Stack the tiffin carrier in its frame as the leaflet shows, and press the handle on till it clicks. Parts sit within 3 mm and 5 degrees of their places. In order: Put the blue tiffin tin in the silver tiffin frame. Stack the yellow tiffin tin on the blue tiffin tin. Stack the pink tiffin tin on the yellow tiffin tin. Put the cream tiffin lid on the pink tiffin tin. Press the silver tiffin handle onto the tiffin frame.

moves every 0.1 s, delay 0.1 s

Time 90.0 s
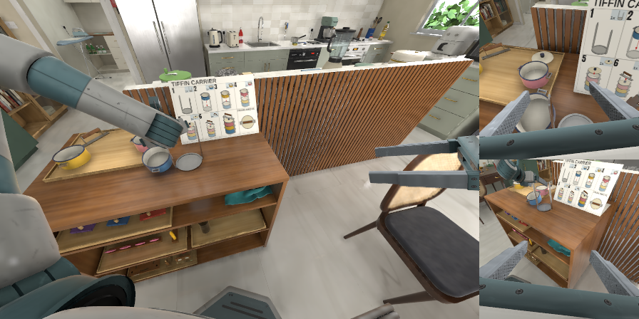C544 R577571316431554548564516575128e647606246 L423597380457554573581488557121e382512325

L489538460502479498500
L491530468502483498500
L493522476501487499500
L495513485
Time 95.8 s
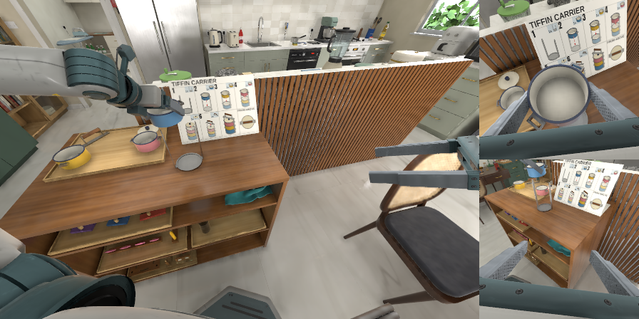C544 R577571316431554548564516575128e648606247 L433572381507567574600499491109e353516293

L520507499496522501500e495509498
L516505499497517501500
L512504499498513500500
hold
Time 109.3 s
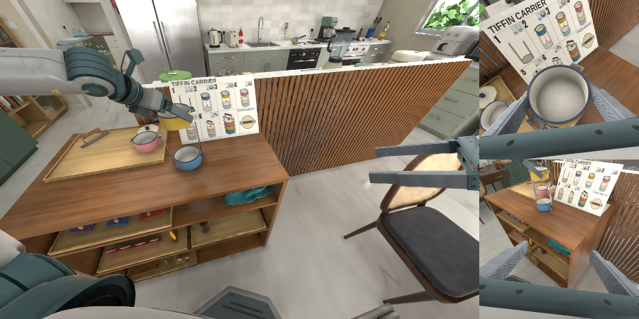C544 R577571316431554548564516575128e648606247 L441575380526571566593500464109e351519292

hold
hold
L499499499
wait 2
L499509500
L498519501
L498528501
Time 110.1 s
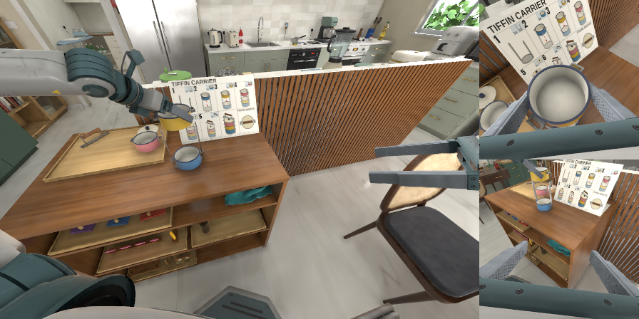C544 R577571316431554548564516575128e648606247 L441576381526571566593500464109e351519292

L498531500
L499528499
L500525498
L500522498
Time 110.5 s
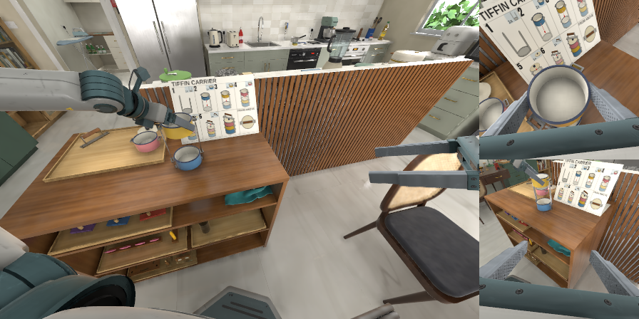C544 R577571316431554548564516575128e648606246 L440586381526571566593500464109e351523294

L500522499
L500528499
L500535499
L500543498
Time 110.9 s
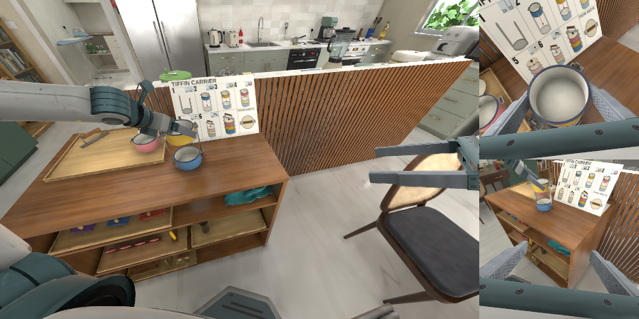C544 R577571316431554548564516575128e648606247 L440594381525571566593500464109e351525296

L500546498
L500542498
L500534498
L500525498
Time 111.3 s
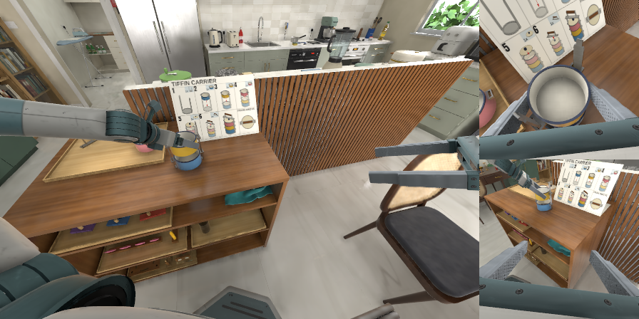C544 R577571316431554548564516575128e648606246 L440608381526571566593500464109e351531300

L500518498
L500511498
hold
hold
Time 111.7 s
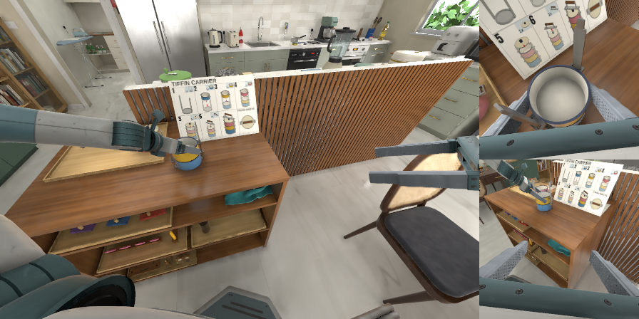C544 R577571316431554548564516575128e648606246 L440614381526571566593500464109e352534302

hold
hold
L500501499500500500519
hold
hold
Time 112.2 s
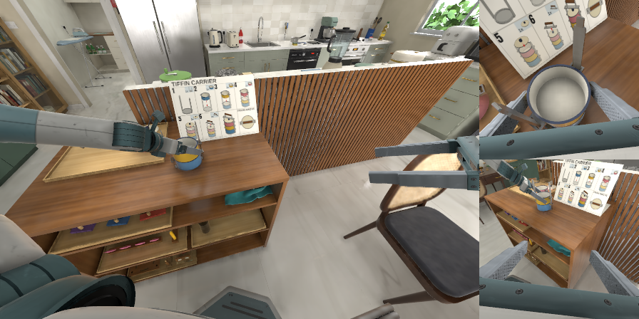C544 R577571316431554548564516575128e648606247 L440614381525571566593500464128e352534303

hold
L498494495
L494487488
L489476477
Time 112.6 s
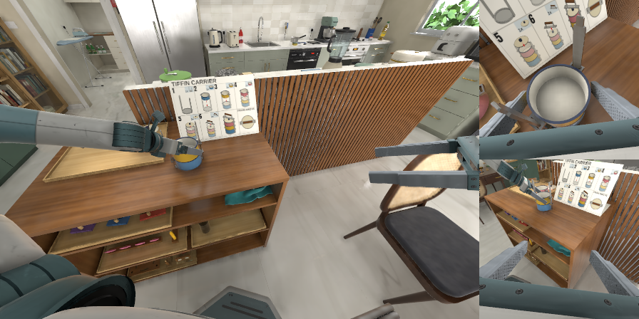C544 R577571316431554548564516575128e647606246 L440614380525571566593500464128e352534303

L485467465
L478462459
L470463459499502501500
L461469465499503501500
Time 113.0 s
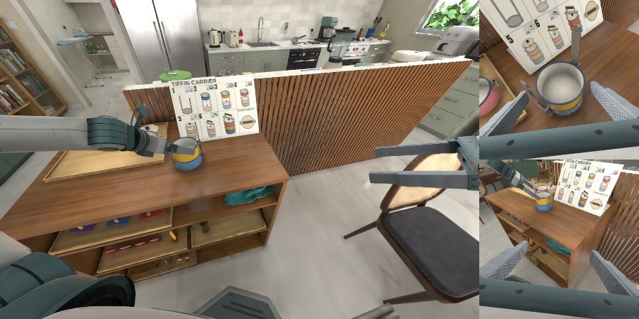C544 R577571316431554548564516575128e647606247 L435604371525570566593500464128e344538291

L451480475498506501500e480602441
L442490486497507501500e490604446
L433499496497509501500e500588453
L429502504497510502500
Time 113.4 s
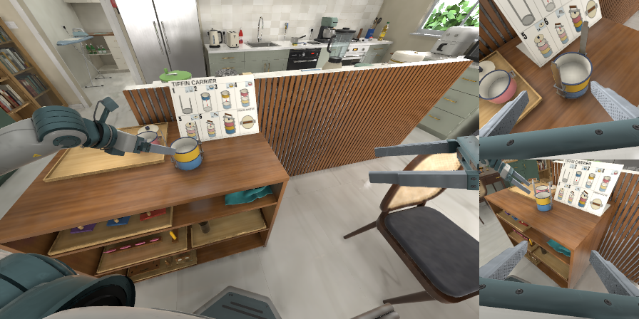C544 R577571316431554548564516575128e648606247 L420597364528572563591500459128e337567272

L428506513497510502500
L430509523497510502500
L436513534497510502500
L443516544497510502500
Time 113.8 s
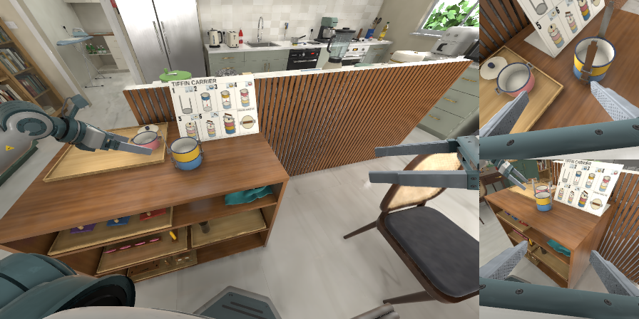C544 R577571316431554548564516575128e648606247 L398599369534574557586500449128e338584263

L452518553497510502500
L460520558497509502500
L466519558498508503500
L470517554499506503500
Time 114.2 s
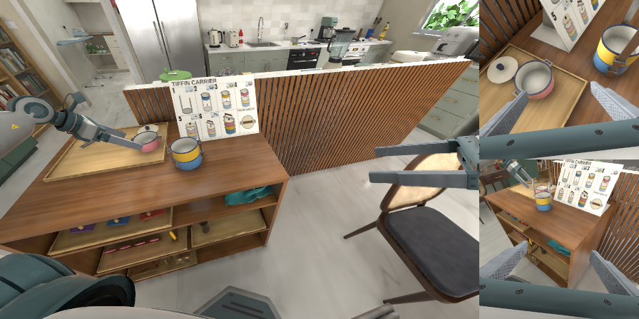C544 R577571316431554548564516575128e648606247 L384606385540577550579498439128e337575269

L475513545500504503500e511421541
L480509534500502502500e514439536
L488505522
hold
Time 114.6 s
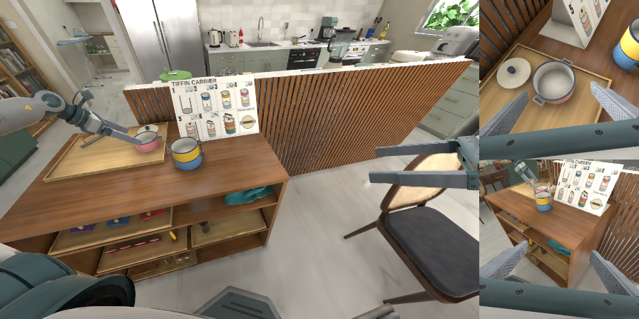C544 R577571316431554548564516575128e648606247 L377610398541579546575499434128e339550281

L498500504501500501500
hold
L500499499
hold
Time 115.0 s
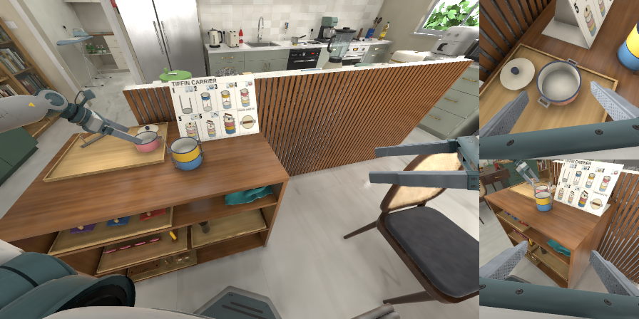C544 R577571316431554548564516575128e648606247 L376611400541579546575500434128e341546285

L501500500
L504505503
L509512507
L513519511
L515524513500499500500
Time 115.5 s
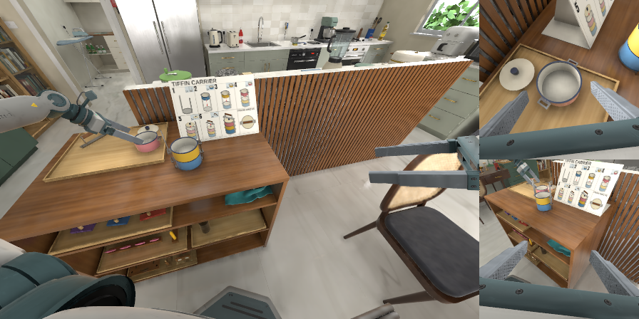C544 R577571316431554548564516575128e648606247 L377612401541579547575500434128e341545286

L515526514
L514525514
L513522512
L511518510
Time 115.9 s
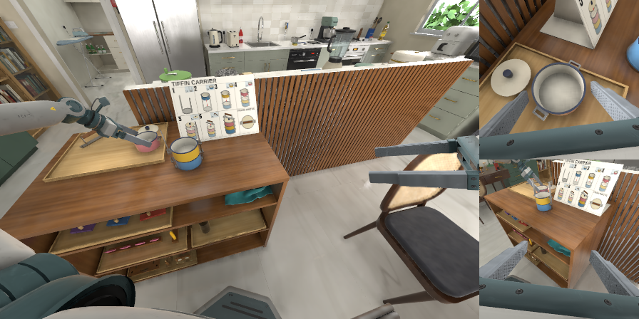C544 R577571316431554548564516575128e648606246 L381620406540579547576500435128e345542293

L507511507
L504505503
hold
hold
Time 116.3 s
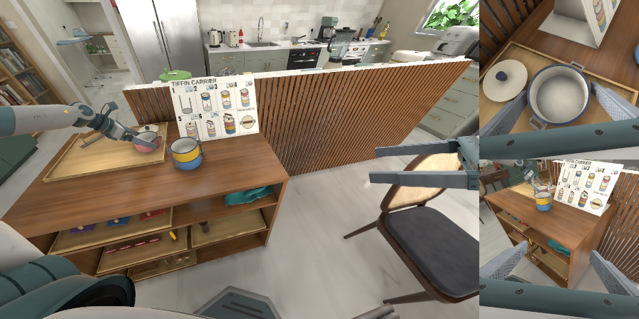C544 R577571316431554548564516575128e648606246 L384625409540579547576500435128e348541298

hold
L500498499500500500460
L500499499500500500460
L500499499500500500460
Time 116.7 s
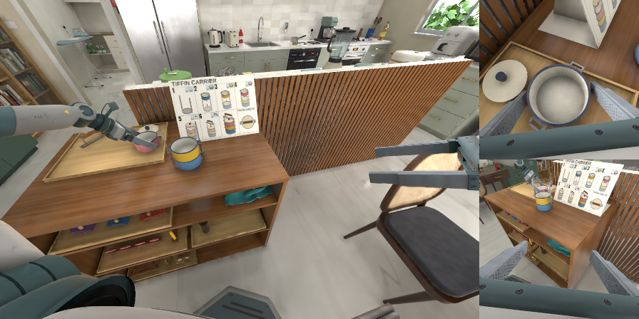C544 R577571316431554548564516575128e648606246 L384625409540579547576500435111e348541298

L501499498501500500490
L501499498500500500490
L501499498500500500490
hold
hold
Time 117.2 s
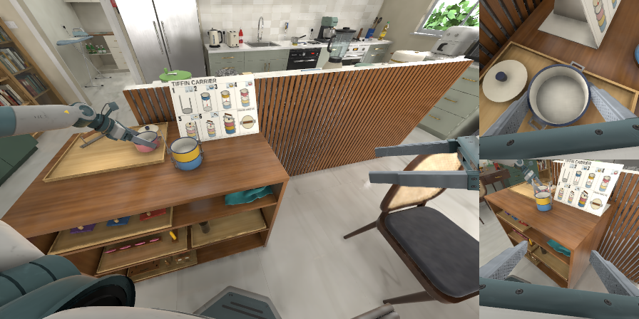C544 R577571316431554548564516575128e648606246 L384625409540579547576500435109e348541298

hold
L500499499
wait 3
L500489499
L500477499
L502460498
L506448496
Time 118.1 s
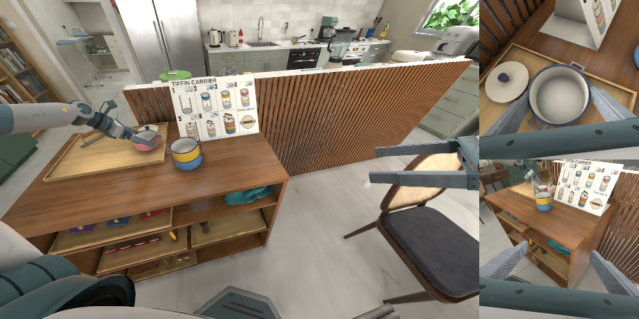C544 R577571316431554548564516575128e648606246 L384622409540579547576500435109e348541297

L513439493500498500500
L520435489500496500500e497478485
L530437484500494500500
L537441480500493500500
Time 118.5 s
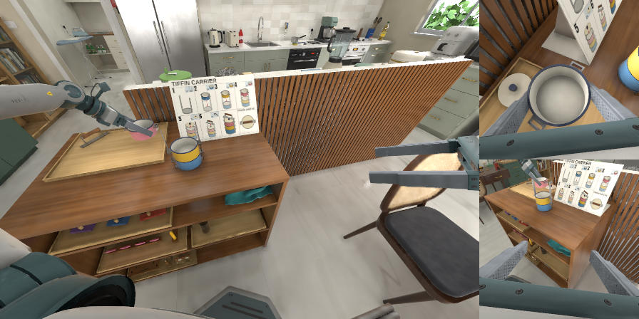C544 R577571316431554548564516575128e648606246 L388604407539579548577500437109e346535293

L543446477500492500500
L547449476500492500500
L549452475500491500500
L550454474500491500500
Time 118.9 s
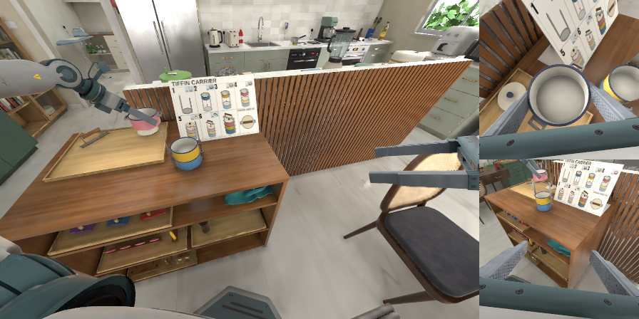C544 R577571316431554548564516575128e648606247 L401588401535578551583500444109e346526288

L552459472500491500500
L555465470500491500500e527444495
L558476468499490500500e533442498
L560485468500490499500e540441502
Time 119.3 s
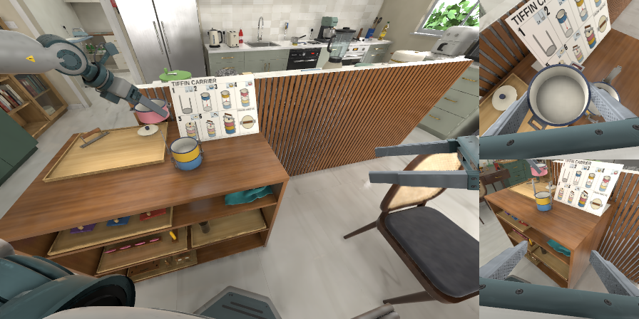C544 R577571316431554548564516575128e648606247 L417576393529579555588501453109e352509285

L558495470500491499500
L552502472500493499500
L542505477499495499500
L531505482499496499500e523483510
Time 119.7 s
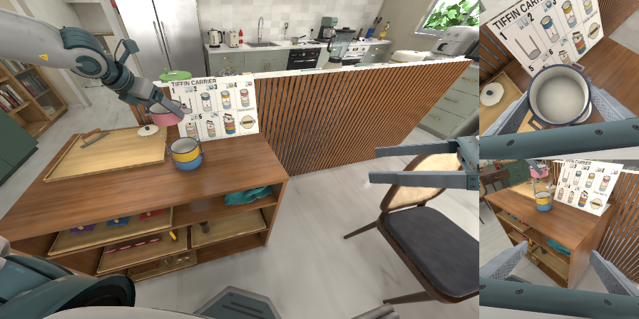C544 R577571316431554548564516575128e647606247 L434574384523579557592501461109e365491285

L518504489e511495508
Le504501506
hold
L500499498
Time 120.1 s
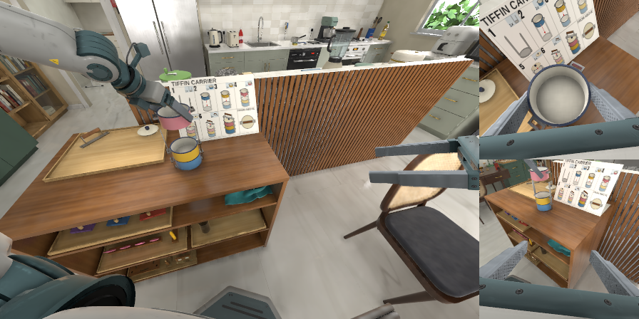C544 R577571316431554548564516575128e647606247 L440575381522579557593500464109e370486287

hold
hold
L500507499501500500500
L500517499
L500526499
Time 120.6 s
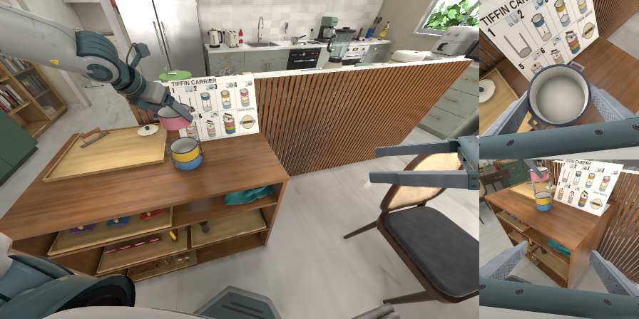C544 R577571316431554548564516575128e648606247 L441575381522579557593500464109e370486288

L500530499
L500527499
L500524498
L500521498
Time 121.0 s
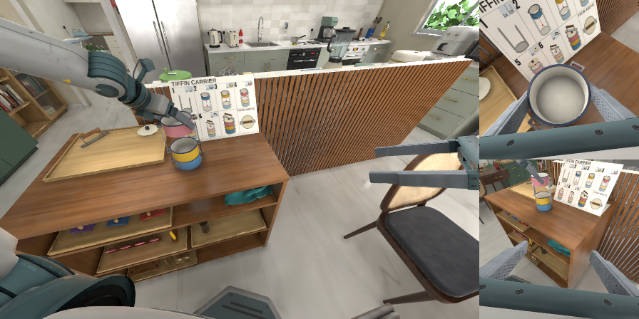C544 R577571316431554548564516575128e648606247 L441584381522579558593500464109e369490292

L499519499
L499522499e495517515
L499525499e495520516
L499526498e495521516
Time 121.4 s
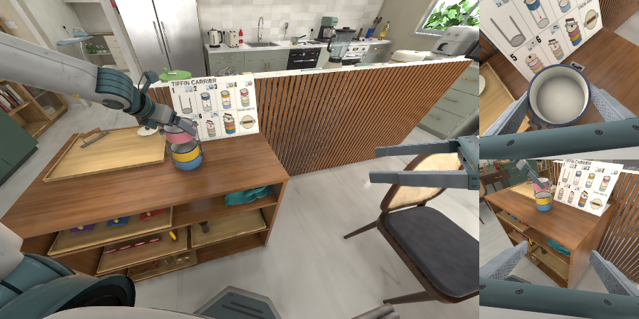C544 R577571316431554548564516575128e648606247 L441591381522579558593500464109e368495296

L500524498e495520514
L500519499e496517512
L500515499e497514510
L500510499e499509507
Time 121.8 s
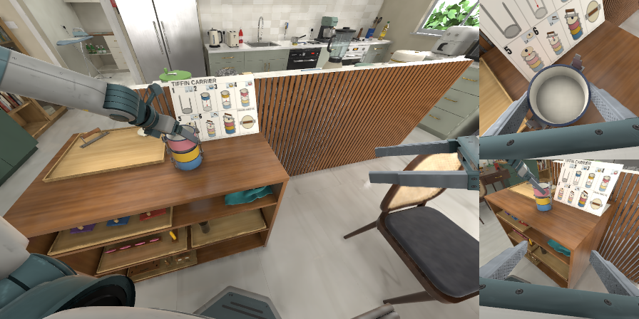C544 R577571316431554548564516575128e648606246 L441599381522579558593500464109e366502300

Le499506505
hold
hold
hold
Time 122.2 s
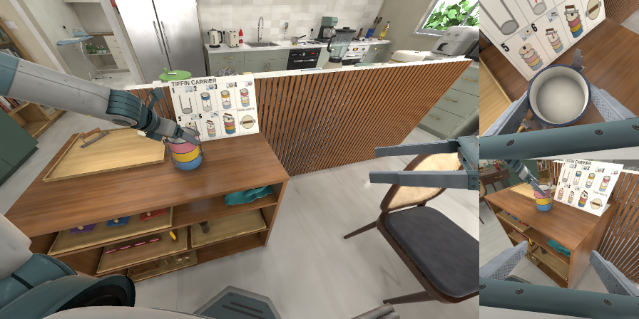C544 R577571316431554548564516575128e648606247 L441602381523578558593500464109e365504302

hold
L499500499500500500519
hold
hold
hold
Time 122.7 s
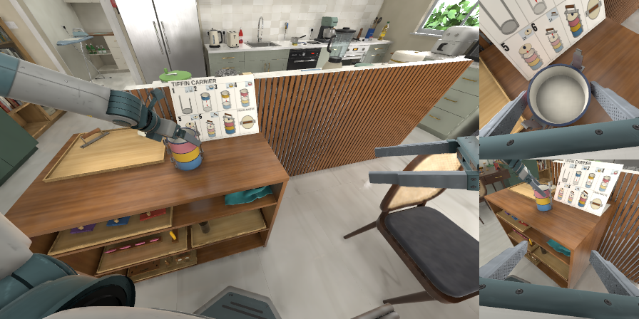C544 R577571316431554548564516575128e647606246 L440602381523579558593500464128e365504302

L500493497
L499484495501500500500e503487491
L498470491
L496457487
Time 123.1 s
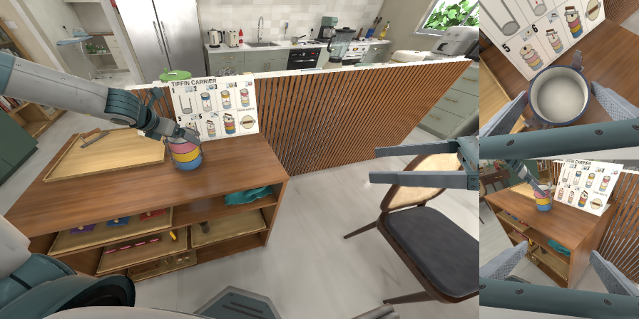C544 R577571316431554548564516575128e648606246 L440600380523578558593500464128e365503301

L492446486500499500497
L486441488500498500500
L476452499500495500500e505469463
L464475516500492500500e501486481
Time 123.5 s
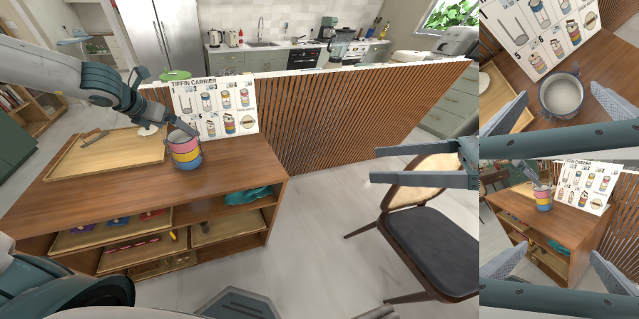C544 R577571316431554548564516575128e647606247 L438584377522578559594500465128e365493290

L454500531500489501500e498503501
L449518540500488501480e495515515
L447526543500487500470e495520521
L447527544501487500500
